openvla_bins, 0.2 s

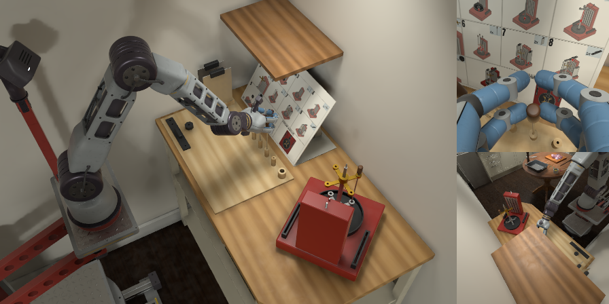R 143 -116 1676, 59 -11 80, 73 50 -47, 4, tips 18 -10 147, 18 10 147, -18 13 144, -18 -12 144. Base. Camera 1421, -5 -64 -77

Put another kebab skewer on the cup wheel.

127 116 114 128 128 128 9 128 128 128 128 128 128 128 128 128 128 128 128 128 128 128
